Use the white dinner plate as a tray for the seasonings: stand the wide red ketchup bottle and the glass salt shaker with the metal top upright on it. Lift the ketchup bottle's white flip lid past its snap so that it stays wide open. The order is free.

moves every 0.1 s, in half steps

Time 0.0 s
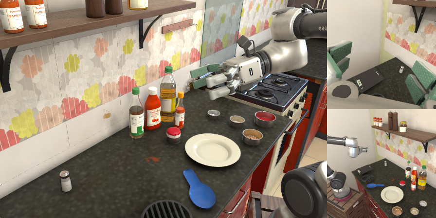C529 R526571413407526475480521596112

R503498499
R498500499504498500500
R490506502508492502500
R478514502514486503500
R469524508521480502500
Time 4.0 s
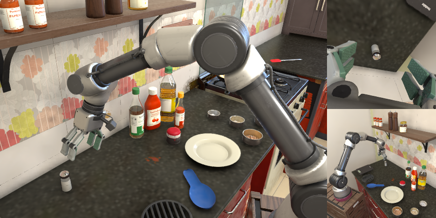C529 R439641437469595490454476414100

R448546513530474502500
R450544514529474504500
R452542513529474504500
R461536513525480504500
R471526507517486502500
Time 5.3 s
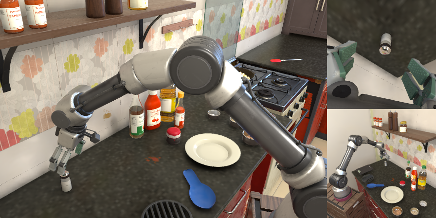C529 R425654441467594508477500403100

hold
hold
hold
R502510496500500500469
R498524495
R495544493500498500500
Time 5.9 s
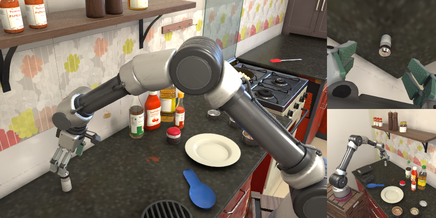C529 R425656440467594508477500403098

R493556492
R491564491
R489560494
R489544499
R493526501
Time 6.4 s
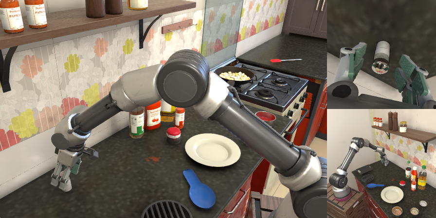C529 R422671439467594507478500403069

R496510500
hold
hold
R501496498500498500460
R501496498500498500460
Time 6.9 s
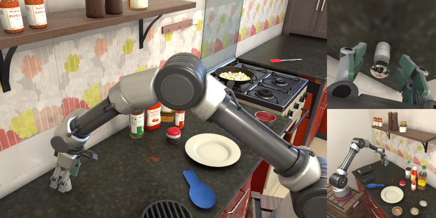C529 R421673440467594507478500402069

R503496499500500500460
R503496499500502500460
R501496498502500501477
hold
R501496498500500500500
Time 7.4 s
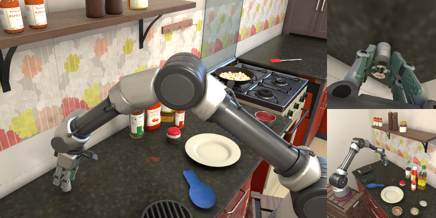C529 R421673439467594508478500402034

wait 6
R501496498
hold
hold
R507480499
R514460503
R531432510500502500500
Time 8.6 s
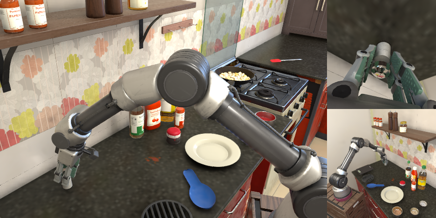C529 R423668440467594508478500402034

R548420516500504500500
R573432525500508500500
R592458531500510500500
R604480535500510500500
R607490536501512498500
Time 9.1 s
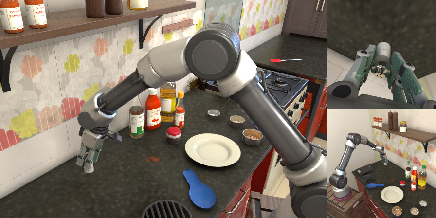C529 R444657447466594510471500404034

R609496537501512498500
R609496537501512498500
R610496536500514500500
R608496535500514500500
R610496536501516498500
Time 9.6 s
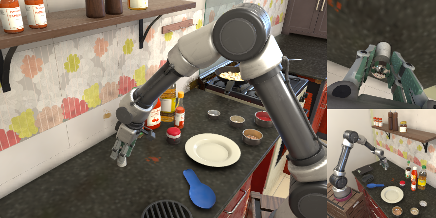C529 R472657457468594514460500408034

R609494537499516497500
R607494536501518498500
R607496536501518498500
R609496537501518498500
R609496537500520500500
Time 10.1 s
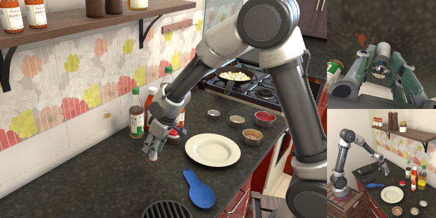C529 R499657467471594518446500416034

R609496537500522500500
R609496537501522498500
R609494537501522498500
R609494537501524498500
R611494538501526498500
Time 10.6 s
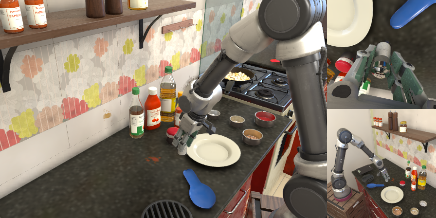C529 R527657476475594524431500428034

R611496538501526498500
R611496538501528498500
R610496540501528498500
R605498537500526500500
R598502533500524500500
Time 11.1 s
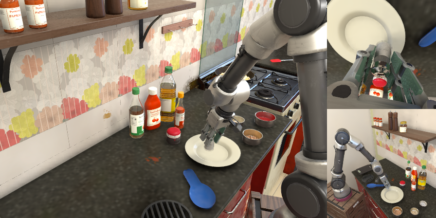C529 R554658485480594529416499446034

R575506526501520498500
R551506518501514498500
R527502510501508498500
hold
hold
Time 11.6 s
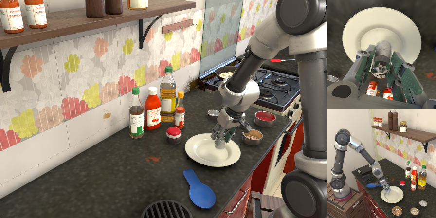C529 R563659489484594530412500453034

hold
R500506500
R499520502
R497536501
R496542503
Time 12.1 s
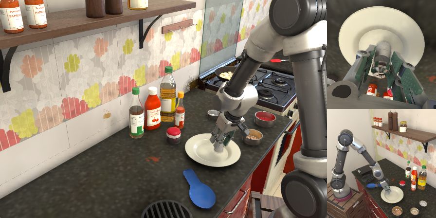C529 R562665489484594530412500453034

R497540501
R500532500
R501522498
R502514496
R502506496
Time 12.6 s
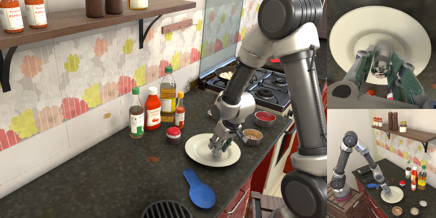C529 R562672490484594531412500453034

hold
hold
R502504496500500500528
hold
hold
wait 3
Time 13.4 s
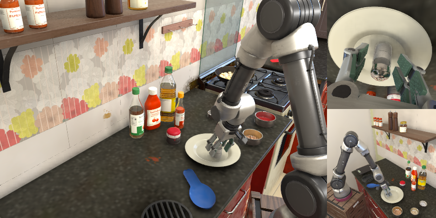C529 R562673490484594530412500453063

hold
hold
R501488498
R500470500
R497444505502500501500
R493420510504498502500
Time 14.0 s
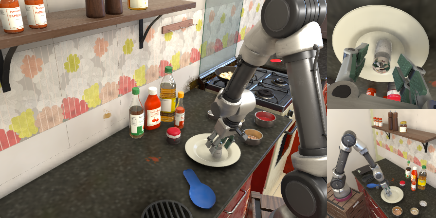C529 R561667490484594531412500453063

R479408518505498503512
R460412533507496504500
R439426547507494504500
R424442557507492504500
R420452562507490504500
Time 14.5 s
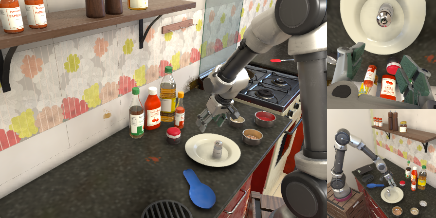C529 R549648500480591535414500449075

R418456561508490506500
R418456561508492506500
R418456561508494506500
R420456562509494505500
R420456562508494506500
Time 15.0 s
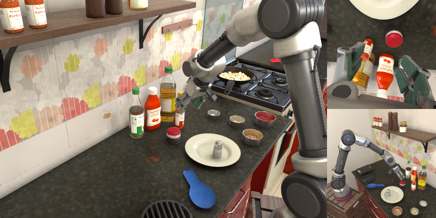C529 R528638517474588539417500444075

R418454561508494506500
R418456561508494506500
R422458558508494506500
R425460556508496506500
R440464545506496506500
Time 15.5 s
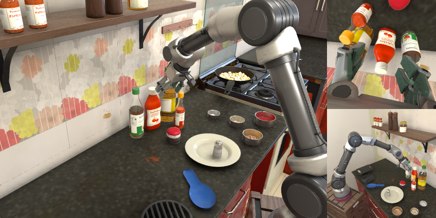C529 R507627533468585542420500440074

R456472531505498503500
R476482519
R490490506504500502500
hold
hold
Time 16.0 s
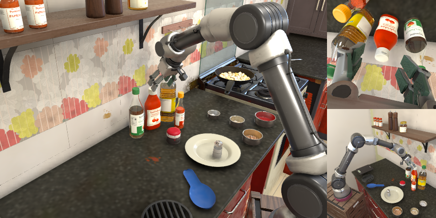C529 R501624538466583544421500439075

hold
hold
R490502511500500500483
R476508524
R463516535500498500500
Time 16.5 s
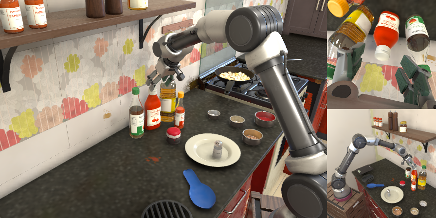C529 R497626541466583544421500439070

R460518542
R464518538
R474516527
R488506514
hold
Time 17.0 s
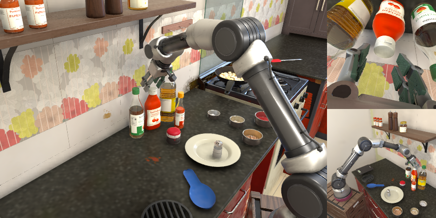C529 R490630549466583544421500438058

hold
R502494496500500500470
hold
hold
hold
hold
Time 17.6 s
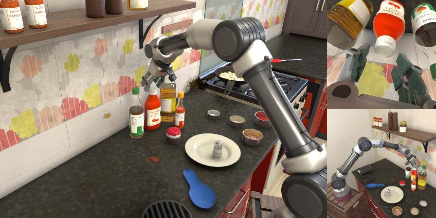C529 R490630549466583544421500438051

hold
hold
hold
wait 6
R507486490
R515472485
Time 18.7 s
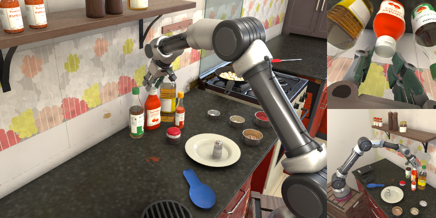C529 R491630548466583544421500438039

R523452478
R532438474500502500500
R540422467
R546418461500502500500
R554428454500502500500
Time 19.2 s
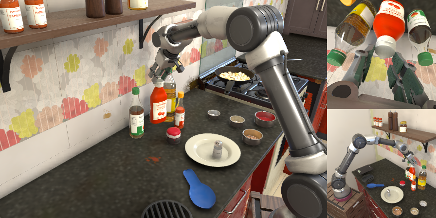C529 R499615542466583545421500439039

R562446447500504500500
R572468445500504500500
R577482444500504500500
R581492445498506499500
R582492444498506499500
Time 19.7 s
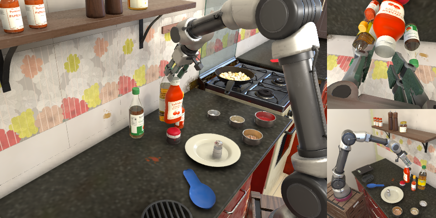C529 R516609528467583546419500442039

R583492446498506499500
R586492448500508500500
R585494450500508500500
R585494450498510499500
R583498454498510499500
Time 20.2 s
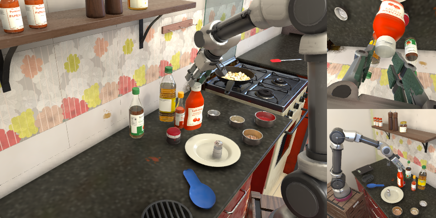C529 R538609516471583548415500448039

R581506457498510499500
R566522465500508500500
R549532472500506500500
R530534482500504500500
R520522488
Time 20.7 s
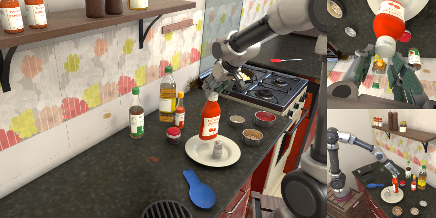C529 R553616508474583550412500453039

R510510494
hold
hold
hold
R501508494
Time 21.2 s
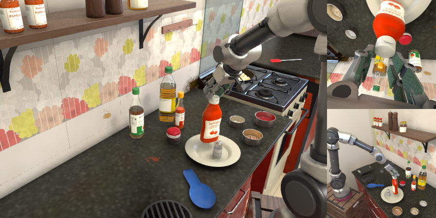C529 R554618508474583550411500453039

R503524490
R503538490
R505538491
R504530493
R503518495
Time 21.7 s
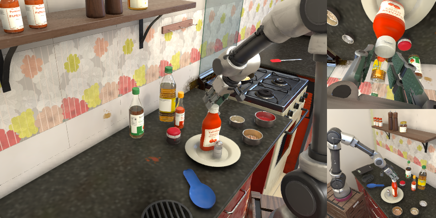C529 R554628506474583550411500453039

R502506496
hold
R502498496
hold
R501500498498500499536
hold
R502500496
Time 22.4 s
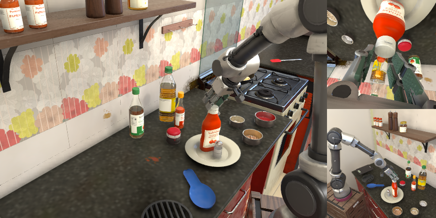C529 R554629506474583550411500453039

hold
hold
hold
hold
hold
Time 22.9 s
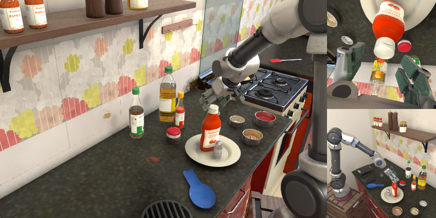C529 R554629506474583549411500453075

hold
R503492495491500495500
R506488492482500491500
R507486490475500487500
R507486490474496484500
